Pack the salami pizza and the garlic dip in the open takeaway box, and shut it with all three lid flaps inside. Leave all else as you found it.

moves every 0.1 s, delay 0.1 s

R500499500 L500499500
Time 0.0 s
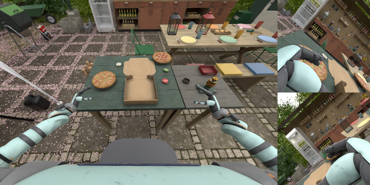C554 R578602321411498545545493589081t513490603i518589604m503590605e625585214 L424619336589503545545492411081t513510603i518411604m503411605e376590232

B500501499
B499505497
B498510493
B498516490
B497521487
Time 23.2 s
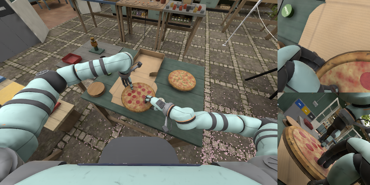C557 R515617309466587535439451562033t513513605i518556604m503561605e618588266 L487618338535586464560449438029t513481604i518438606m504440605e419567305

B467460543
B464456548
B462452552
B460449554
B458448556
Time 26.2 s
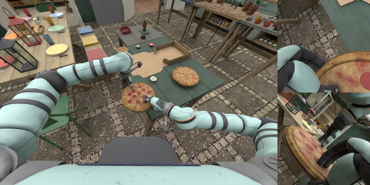C556 R514617310466587535439451563033t513513605i518556604m503561605e617588268 L487618339535586464560450438029t513481604i518438606m504440605e419568306

B495456527
B495453529
B495450530
B495447532
B494444533
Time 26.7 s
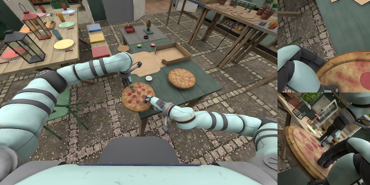C556 R514617310466587535439451562033t513513605i518556604m503561605e617588268 L487618339535586464560450438029t513481604i518438606m504440605e419568306

B494442535
B494440536
B494438537
B494436539
B493434540
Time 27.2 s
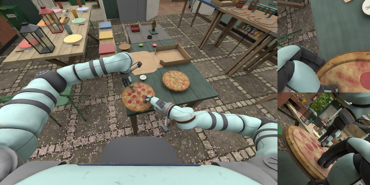C556 R514617310466587535439451562033t513513605i518556604m503561605e617588268 L486618339535586464560450438029t513481604i518438606m504440605e418568307

B493433541
B494431542
B494430542
B493429542
B493428543
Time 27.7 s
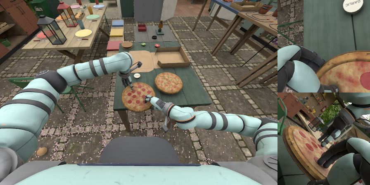C556 R514617310466587535439451562033t513513605i518556604m503561605e617588269 L486618339535586464560450438029t513481604i518438606m504440605e418568307

B493428544
B493427544
B493426544
B493426545
B493427545
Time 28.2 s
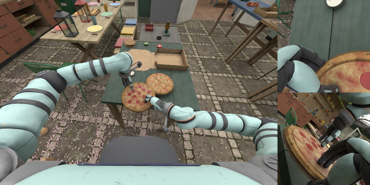C556 R514617310466587535439451562033t513513605i518556604m503561605e620588270 L486618339535586464560450438029t513481604i518438606m504440605e421568305

B493427544
B494427544
B494427544
B493428543
B493429543
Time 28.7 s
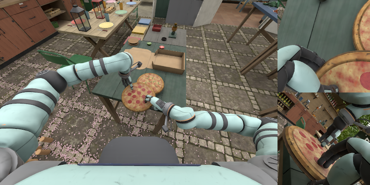C556 R514617310466587535439451562033t513513605i518556604m503561605e617588269 L486618339535586464560450438029t513481604i518438606m504440605e418568307

B493431542
B493432541
B494433540
B494435539
B494436538
